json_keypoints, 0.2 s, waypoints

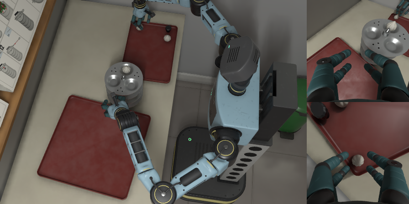R 497 -525 807, -8 4 -100, 51 86 -1, 39, tips 19 -27 131, 19 28 131, -19 28 131, -19 -27 131. L 539 33 951, 42 -61 -67, -82 -57 0, 28, tips 19 22 131, 19 -22 131, -19 -23 131, -19 23 131. Base. Camera 305 699 2390, 4 -44 -90, -99 -14 3
{"right": {"points": [506.1, -529.7, 926.8, 481.9, -550.2, 807.4, 511.6, -499.6, 807.1], "thumb": [18.6, -27.3, 131.1], "index": [18.6, 27.7, 131.3], "middle": [-18.6, 27.8, 130.9], "ring": [-18.6, -27.3, 130.9]}, "left": {"points": [488.2, 106.9, 1031.4, 518.6, 19.7, 951.0, 558.5, 47.3, 950.8], "thumb": [18.6, 22.4, 131.4], "index": [18.6, -22.3, 131.3], "middle": [-18.6, -23.0, 131.5], "ring": [-18.6, 22.7, 131.5]}, "base": [0.0, 0.0, 0.000]}

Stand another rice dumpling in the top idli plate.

{"right": {"points": [506.2, -529.8, 922.4, 481.9, -550.4, 803.0, 511.7, -499.5, 802.7], "thumb": [18.6, -27.9, 131.5], "index": [18.6, 27.8, 131.2], "middle": [-18.6, 27.8, 130.8], "ring": [-18.6, -27.4, 130.9]}, "left": {"points": [488.5, 107.0, 1031.4, 519.0, 19.9, 951.0, 558.7, 47.3, 950.9], "thumb": [18.6, 22.0, 131.4], "index": [18.6, -22.0, 131.5], "middle": [-18.6, -22.7, 131.4], "ring": [-18.6, 22.5, 131.5]}, "base": [-0.2, -0.1, 0.000]}
